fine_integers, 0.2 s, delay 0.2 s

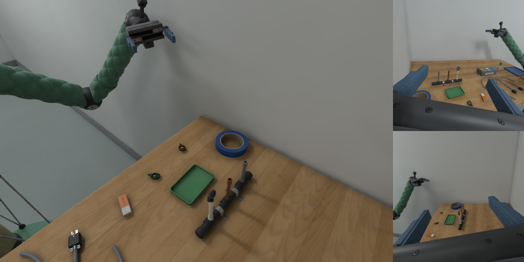R 789 -360 1221, 38 92 -7, 92 -37 8, 110. L 712 375 1140, 48 -87 -7, -87 -48 -8, 110. Camera 892 -254 1337, -7 76 -65, 100 8 -2
78916,-36047,122139,-15252,-11145,-15011,11000,71162,37476,113985,16151,-10429,15801,11000

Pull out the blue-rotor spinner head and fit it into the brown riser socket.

78919,-36023,122148,-15252,-11145,-15011,11000,71482,36802,113655,16390,-10422,15686,9556
